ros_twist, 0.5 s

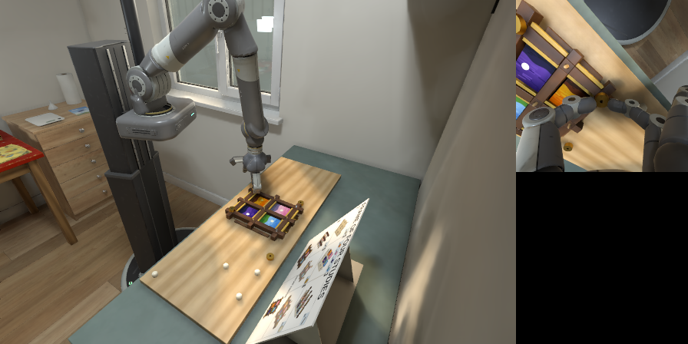R 444 19 65, 0 0 -100, -33 94 0, 18, tips 0 -22 158, 30 124 157, 0 19 161, -30 126 155. Base. Camera 622 -885 729, -15 83 -54, 98 19 1

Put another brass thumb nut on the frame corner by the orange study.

twist: {linear: {x: -0.001, y: 0.001, z: 0.000}, angular: {x: 0.00, y: 0.01, z: -2.09}}
gripper: {position: 0.003}
thumb: {thumb_x: 0.000, thumb_y: 0.000, thumb_z: 0.000}
index: {index_x: 0.000, index_y: 0.000, index_z: 0.000}
middle: {middle_x: 0.000, middle_y: 0.000, middle_z: 0.000}
ring: {ring_x: 0.000, ring_y: 0.000, ring_z: 0.000}
cmd_vel: {linear: {x: 0.000, y: 0.000}, angular: {z: 0.000}}
